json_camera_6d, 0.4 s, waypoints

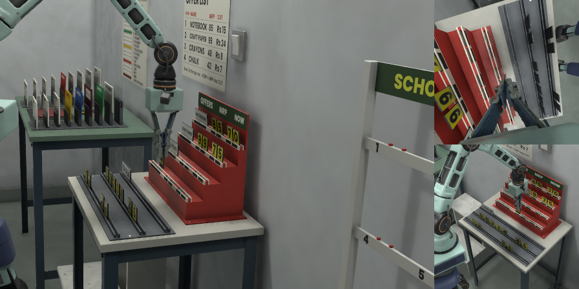R -158 18 1665, -6 97 23, -92 4 -38, 3. Base. Camera 572, 5 -97 -24
{"arm": {"position": [-0.158, 0.018, 1.665], "rotation": [0.380, 0.237, -0.894, -0.923, 0.038, -0.382], "gripper": 0.003}, "base": [0.000, 0.000, 0.000]}

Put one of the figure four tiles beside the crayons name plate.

{"arm": {"position": [-0.105, -0.008, 1.706], "rotation": [0.373, 0.235, -0.898, -0.926, 0.040, -0.374], "gripper": 0.000}, "base": [0.000, 0.000, 0.000]}
